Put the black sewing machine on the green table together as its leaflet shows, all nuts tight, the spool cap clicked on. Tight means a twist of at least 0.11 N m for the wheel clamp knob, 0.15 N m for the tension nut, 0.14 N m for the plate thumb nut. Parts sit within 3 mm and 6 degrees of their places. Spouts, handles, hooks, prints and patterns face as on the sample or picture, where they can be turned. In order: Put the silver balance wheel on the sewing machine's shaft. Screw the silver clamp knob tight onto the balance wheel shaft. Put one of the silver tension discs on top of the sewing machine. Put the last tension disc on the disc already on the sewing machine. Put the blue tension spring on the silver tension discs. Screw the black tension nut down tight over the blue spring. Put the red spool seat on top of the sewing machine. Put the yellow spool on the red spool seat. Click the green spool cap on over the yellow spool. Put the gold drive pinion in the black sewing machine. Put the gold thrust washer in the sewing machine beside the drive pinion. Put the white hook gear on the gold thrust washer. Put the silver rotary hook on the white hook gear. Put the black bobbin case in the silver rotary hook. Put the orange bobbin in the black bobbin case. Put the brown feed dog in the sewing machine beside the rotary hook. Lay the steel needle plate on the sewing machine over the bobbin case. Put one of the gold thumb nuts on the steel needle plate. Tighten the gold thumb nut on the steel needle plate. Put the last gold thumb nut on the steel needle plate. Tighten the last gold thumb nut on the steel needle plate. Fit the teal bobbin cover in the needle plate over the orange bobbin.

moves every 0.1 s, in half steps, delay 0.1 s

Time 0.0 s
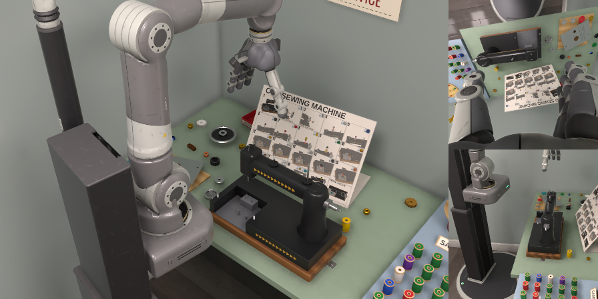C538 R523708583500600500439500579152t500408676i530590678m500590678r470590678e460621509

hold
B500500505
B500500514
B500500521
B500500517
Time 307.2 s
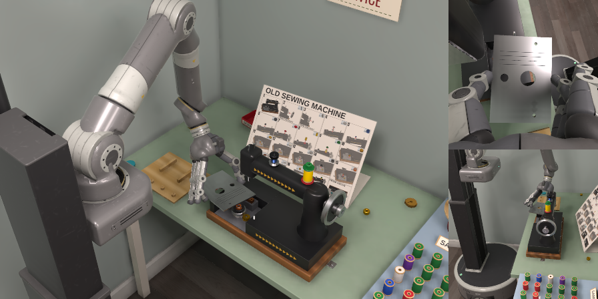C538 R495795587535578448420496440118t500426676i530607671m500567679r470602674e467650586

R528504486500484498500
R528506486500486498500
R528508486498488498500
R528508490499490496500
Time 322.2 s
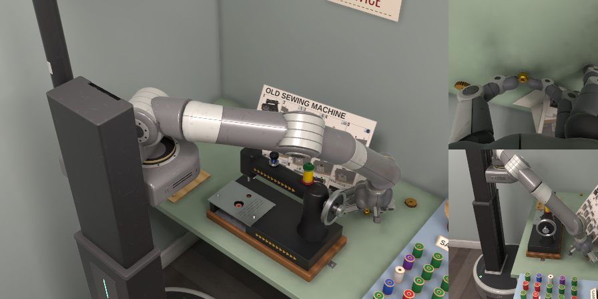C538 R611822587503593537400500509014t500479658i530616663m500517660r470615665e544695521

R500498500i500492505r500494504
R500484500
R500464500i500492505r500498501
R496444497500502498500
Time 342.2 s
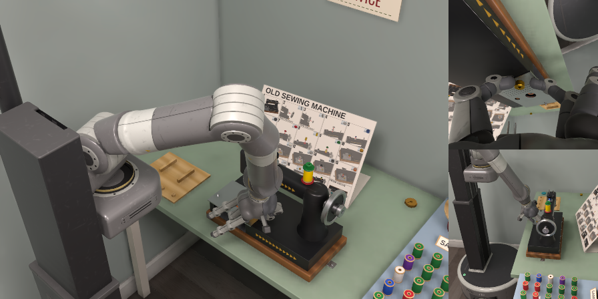C538 R519805560493593536402500480025t500474658i530624657m500522660r470625657e506656486

R506502552e519498547
R487500555m500497500e516488563
R472500534m500493499e508480554
R463500502m500496499e497478530
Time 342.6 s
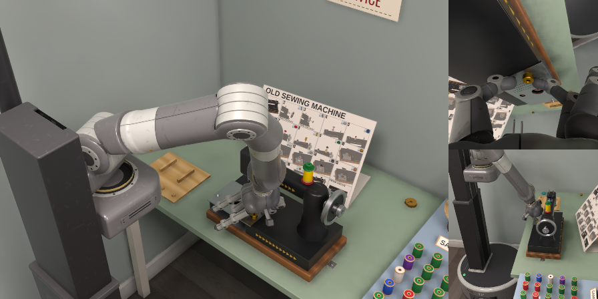C538 R520805569493593537402500480026t500476657i530624657m500525661r470625657e509657493

R473498467t500499501m500499500e490486488
R492498446e484500449
R517502444t500502499e483512430
R527502458t500507497e488526437
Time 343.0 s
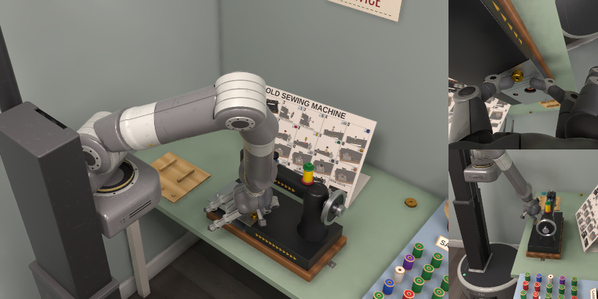C538 R516804565493593537402501479030t500469660i530624657m500522660r470625657e508654493

R533500497t500506498e500522476
R527500535t500502499e514512516
R506502552e519500547
R487500555m500497499e518486564
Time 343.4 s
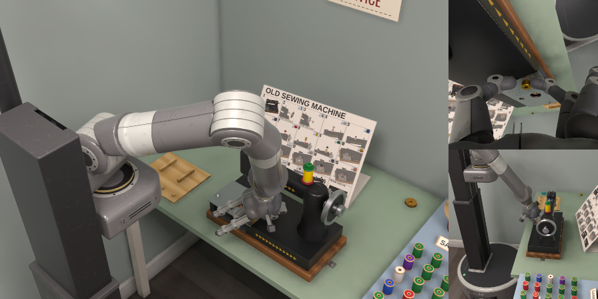C538 R522805563492593536402500480027t500476658i530624657m500526661r470625657e507658486

R472500534m500493498e508480554
R463500502e497478530
R473498467m500499500e489488490
R494498446e483500451
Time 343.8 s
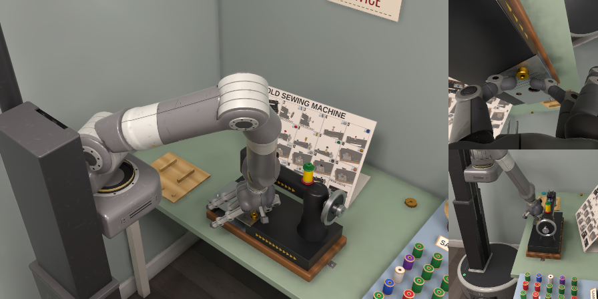C538 R516805569493593536402500480023t500476657i530624657m500522660r470625657e509655497

R515502444t500502499m500501500e483516430
R525504457t500506498e488526435
R533500497t500506498e502522476
R529500535t500502500e514512516
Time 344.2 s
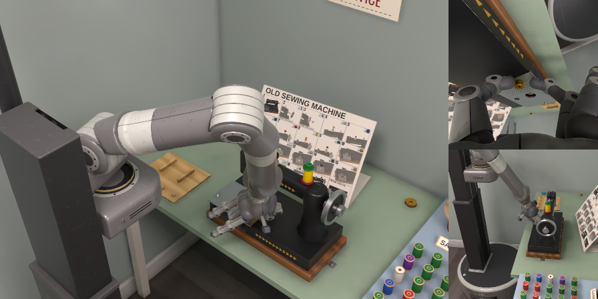C538 R519805560493593537402500480025t500474658i530624657m500522660r470625657e506657485

R506502552e519500547
R485500554m500496499e516486563
R472498536m500493498e508478554
R463500502e497478530
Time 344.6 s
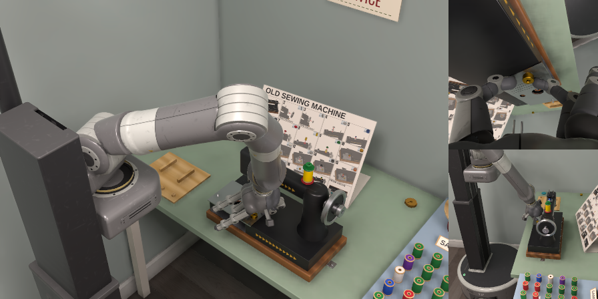C538 R520805569493593537402500480027t500476658i530624657m500526661r470625657e509657493

R473498465m500499500e490486488
R492500446e484500449
R517502444t500502498e482516432
R527502456e486526433
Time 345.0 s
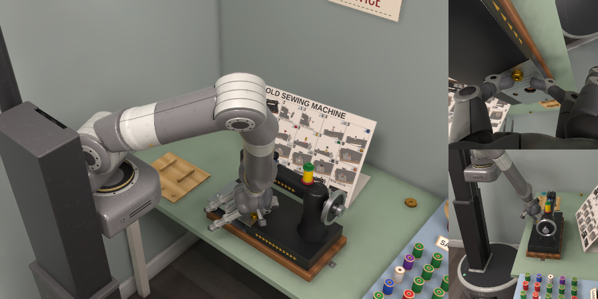C538 R516804565493593537402501479029t500470661i530624657m500522660r470625657e508654492

R531500497t500506497e502522474
R527502533t500502499e514512514
R508502554e519500547
R490498553500498500500e517490557
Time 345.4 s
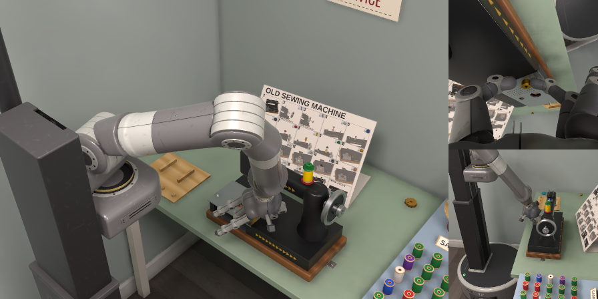C538 R522805563492593536402500480027t500476657i530624657m500526661r470625657e507659486

R487498518500484498500m500493498e505504509
R488500476500472500500e493522454
R491500468502480500500m500499500e491520454
Re497508481
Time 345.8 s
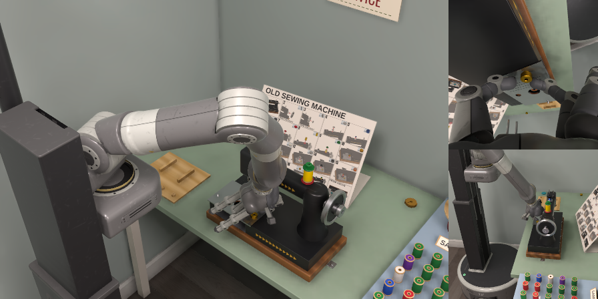C538 R519805566488593535405500469023t500476657i530624657m500522660r470625657e509660487

hold
R500500502
Rt500503500m500496500
Rt500504500m500495500
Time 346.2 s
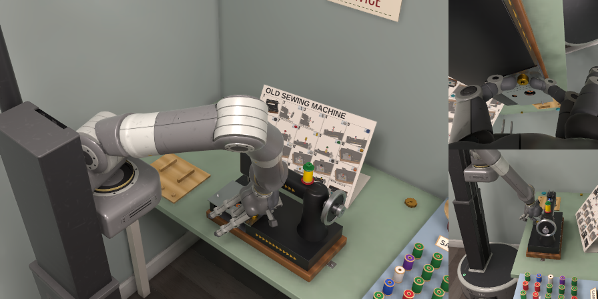C538 R519805565487593535406500466023t500476657i530624657m500522660r470625657e508661485

Rt500499500m500495500
Rt500502499m500496498r500499501
Rt500508496i500496503m500486492r500494505
Rt500515492i500493506m500478486r500493506
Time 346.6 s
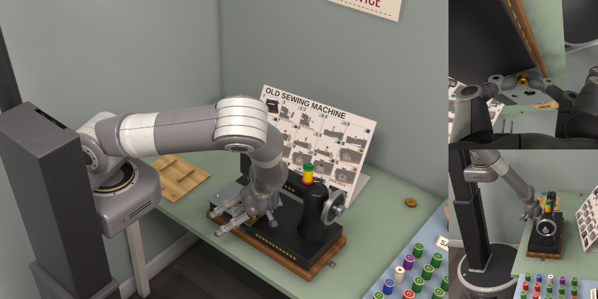C538 R519805565487593536406500466019t500476658i530624657m500519660r470625657e508661485

Rt500516491i500493506m500476484r500492506
Rt500516492i500492506m500475485r500492506
Ri500492506r500492506
Ri500492506r500492505
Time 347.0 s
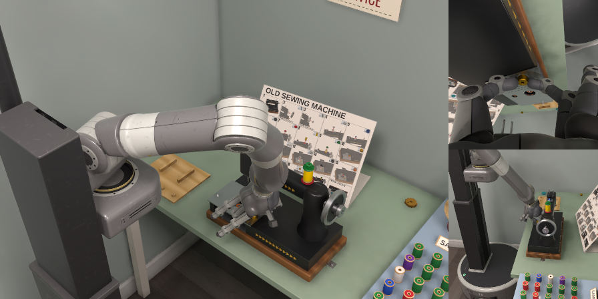C538 R519805565487593536406500466015t500479657i530616664m500517659r470616664e508661485

Ri500492505r500492505
R500498500500504500500i500492505r500492505
R500500500500516500500r500492505
R500500500500530500500i500494503r500492505
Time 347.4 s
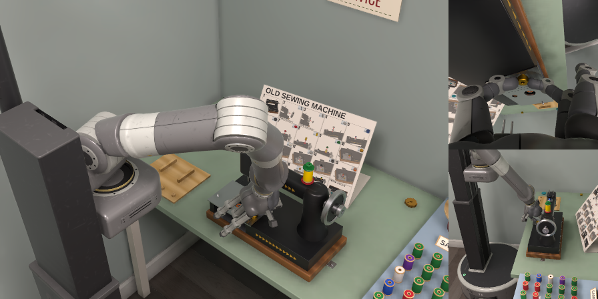C538 R519805565488593536405500467015t500479657i530606671m500518660r470606671e508661485

R498500500498536500500
R498500502498536500500i500496502
R498500502500538500500i500496502r500499500
R498500502500538500500
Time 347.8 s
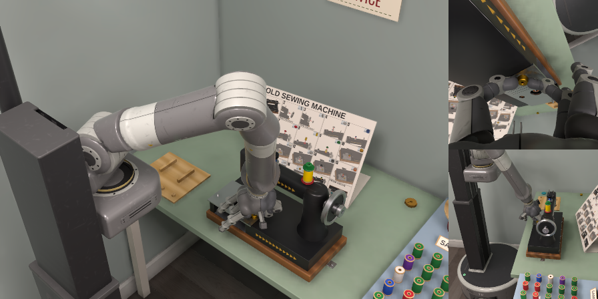C538 R519805565497593537400500491015t500479657i530600674m500517659r470598675e508652496

R498500502500538500500
R498500502500538500500t500516491i500497501r500498501
R498500500500538500500
R498502498498536500500
